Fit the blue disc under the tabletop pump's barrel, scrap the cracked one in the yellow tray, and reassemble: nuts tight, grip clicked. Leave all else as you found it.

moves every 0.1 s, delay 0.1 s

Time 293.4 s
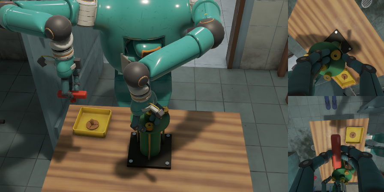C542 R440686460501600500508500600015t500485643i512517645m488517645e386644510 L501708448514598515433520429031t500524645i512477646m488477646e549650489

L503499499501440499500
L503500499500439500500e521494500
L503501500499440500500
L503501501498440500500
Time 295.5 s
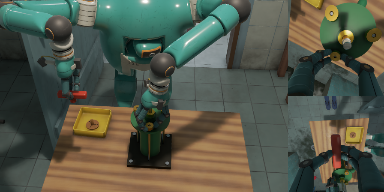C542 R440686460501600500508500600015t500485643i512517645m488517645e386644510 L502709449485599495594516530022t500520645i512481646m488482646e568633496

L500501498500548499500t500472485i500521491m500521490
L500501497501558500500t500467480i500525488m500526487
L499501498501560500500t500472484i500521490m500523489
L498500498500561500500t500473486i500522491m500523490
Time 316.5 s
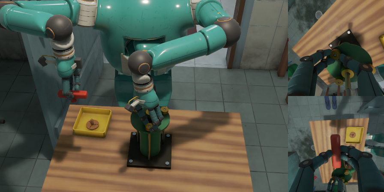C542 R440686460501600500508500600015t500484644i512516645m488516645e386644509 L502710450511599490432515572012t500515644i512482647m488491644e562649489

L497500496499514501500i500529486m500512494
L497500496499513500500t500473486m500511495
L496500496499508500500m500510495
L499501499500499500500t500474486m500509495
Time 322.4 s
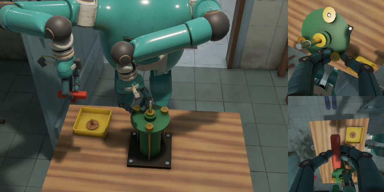C542 R440686460501600500508500600015t500484644i512516645m488516645e386645509 L491710469515599504405515474021t500519645i512481646m488480647e552644490

L500501500t500502501i500503501
L500501500500501500500i500505500
L500501500500503500500t500486495i500510496m500511497
L500501500500505500500t500470484i500522489m500524490
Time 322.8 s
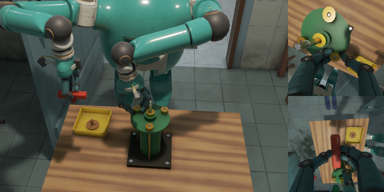C542 R440686460501600500508500600015t500484644i512516645m488516645e386645509 L491710469515599504405515474022t500520646i512483647m488479647e552644490

L500500500500512500500t500463476i500529484m500530485
L500500500500521500500t500464477m500529486e501497501
L500500501500529500500i500529485m500529486
L500499502500535500500t500465477i500529484m500531484
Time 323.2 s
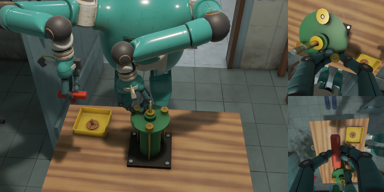C542 R440686460501600500509500600015t500484644i512516645m488516645e386644509 L491710469515599501401515492015t500515644i512485645m488482646e553644490

L501499502500537500500i500529484
L501499502500538500500
L502499503500538499500t500465477i500522489m500532484
L503499503500538499500
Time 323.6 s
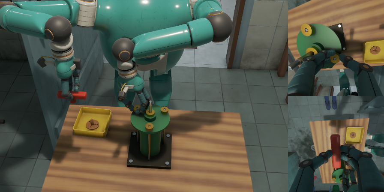C542 R439686460501600500508500600015t500484644i512516645m488516645e386644509 L490711469513599493411515542012t500515643i512491644m488482646e555644490

L503499503500538500500t500466478i500520490
L504499502501538500500e512501500
L504499501501538499500
L505499501500538499500t500467480i500519490m500531485
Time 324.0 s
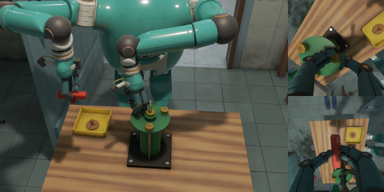C542 R439686460501600500508500600015t500484644i512516645m488516645e386644510 L490711470507599487447515583012t500515643i512490644m488482646e560646490

L506499500500539500500
L506499500500538500500
L501500500500492500500t500468480i500517491m500531484
hold
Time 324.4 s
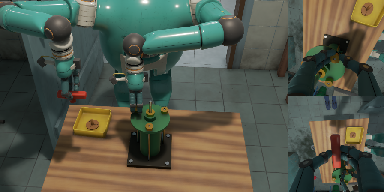C542 R439686460501600500508500600015t500484644i512516645m488516645e386644510 L490710471499599485498515599013t500515643i512490644m488481646e565648489

hold
Lt500470482i500516492m500533483
hold
L501500500
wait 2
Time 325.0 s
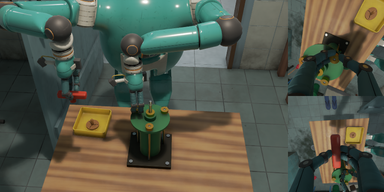C542 R440686460501600500508500600015t500484644i512516645m488516645e386644509 L490711470502599485478515596011t500514643i512492644m488480646e563648489

hold
L500500500i500515493m500534482
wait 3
Lt500473485i500513494m500531484
Lt500487494i500506497m500515494
Lt500501500i500499500m500500501
Lt500502500i500498500m500499500
Lt500502500i500498500m500498500
Lt500503500i500497500m500497499
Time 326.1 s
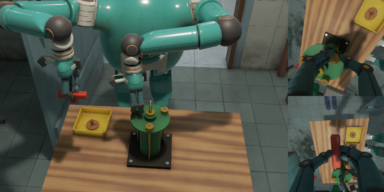C542 R440686460501600500508500600015t500484644i512516645m488516645e386644509 L490710470502599485478515596015t500516643i512490644m488478647e562648489

Lt500511501i500484501m500491499
Lt500522502i500471502m500482500
Lt500518502i500474501m500487500
Li500486501
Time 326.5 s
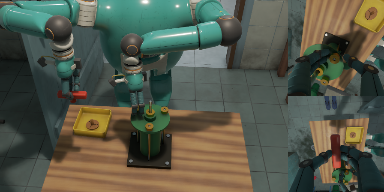C542 R440686460501600500508500600015t500484644i512516645m488516645e386644509 L490711470502599485478515596047t500532645i512470646m488466647e562648489

Lt500504500
Lt500502500
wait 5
L501491500
L502478499
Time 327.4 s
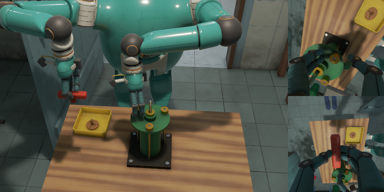C542 R440686460501600500508500600015t500484644i512516645m488516645e386644509 L490711470502599485478515596060t500539645i512462647m488462646e562648489

L502464499
L503455499
R510499499 L512453499502500500500
R524498498 L524455497503500500500
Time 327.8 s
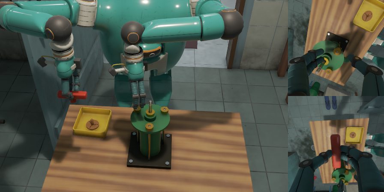C542 R440686460501600500508500600015t500484644i512516645m488516645e386644509 L491697470502599485478515596060t500539645i512462647m488462646e563642491

R540497497 L540470495504500500500
R551496496 L554487494504500500500e545497512
R559495496 L561499494503500500500
R563495496 L562501495503500501500
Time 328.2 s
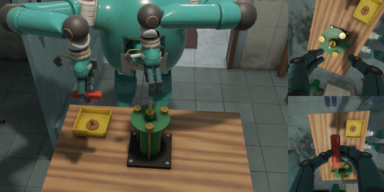C542 R455685459501600500508500600015t500484644i512516645m488516645e396643502 L506684469502600490478510597060t500539645i512462647m488462646e576638496

R565495495 L561501495503500500500
R566495495e557491483 L561501494503500500500
R564496495 L560501494503500500500
R563495496 L560501494503500500500e536507524
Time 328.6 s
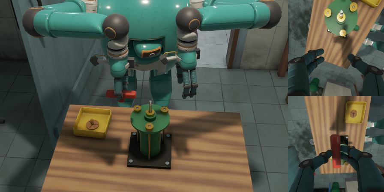C542 R479683457500600500508500600015t500484644i512516645m488516645e419640492 L530684467501600493478507597060t500539645i512462647m488462646e597641503

R556497496 L556500494503500500500e529503523
R547500497 L550501495503499500500
R533506497 L540501496
R520511498 L531501497501500499500
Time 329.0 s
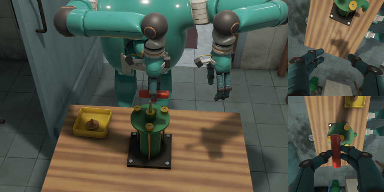C542 R506682455500600500508500600015t500484644i512516645m488516645e443639490 L557684464500600499478501597060t500539645i512462647m488462646e611644513

R509510499 L518500498
L507500499
R500500500
hold
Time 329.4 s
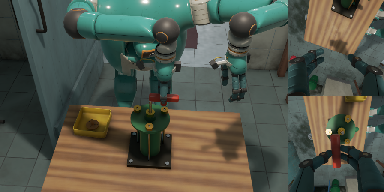C542 R512685454501600500509500600015t500484644i512516645m488516645e448641490 L566685463500600499478501598060t500539645i512462647m488462646e614645516

hold
R493500507495500500500
R485500516490500501500
R479500521487500501500
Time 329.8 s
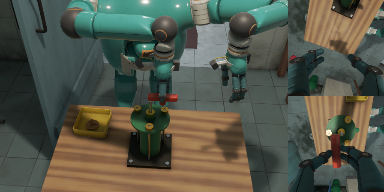C542 R510685456500600495508505600015t500484644i512516645m488516645e445640490 L566685463500600500478501597060t500539645i512462647m488462646e614645516

R479501521487500501500
R485503516491500501500
R491506510495499501500
R496507504
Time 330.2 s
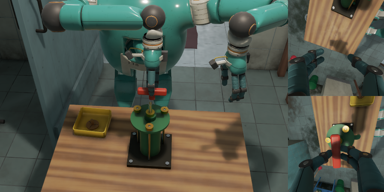C542 R503686463499598479508521597015t500484644i512516645m488516645e432636492 L565685463500600499478501597060t500539645i512462647m488462646e614645516

R498506501499500500500
R500504499
R500503499
R500502497
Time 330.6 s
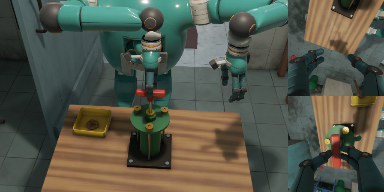C542 R502688464499597477508523597015t500484644i512516645m488516645e430636492 L566685463500600499478501597060t500539645i512462647m488462646e614645516

R500502495
R500502494
R500501495501500500500i500469484m500466480
R500502495506500500500
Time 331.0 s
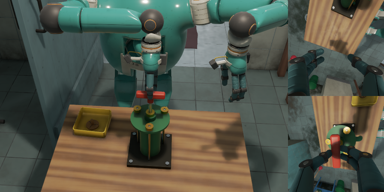C542 R502689462499598478508522597015t500483644i512516644m488516645e430637491 L565685463500600499478501597060t500539645i512462647m488462646e614645516

R500502495512500499500
R500502496515500499500
R500501497514500499500
R500500499509500499500
